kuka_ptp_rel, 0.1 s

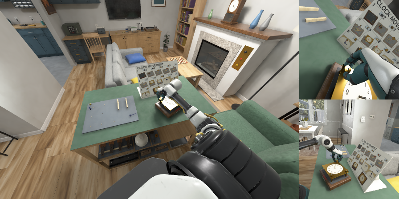R joints 8 44 95 41 -64 5, 483 -469 100, 0 0 -100, 100 -3 0, 17, tips 15 30 124, 25 61 126, 7 62 126, -10 40 62, -21 40 56. Torso joints 444. Base. Head -35 46. Camera 57 -53 698, 57 -40 -72, -58 -81 0

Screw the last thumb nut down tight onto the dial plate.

PTP_REL {A1 1.60, A2 -4.31, A3 -0.33, A4 -10.36, A5 -4.60, A6 10.10}
GRIP(1.9)
SET_ring({ring_x 0.0, ring_y 0.0, ring_z -1.1})
SET_little({little_x -0.6, little_y -0.1, little_z -1.1})
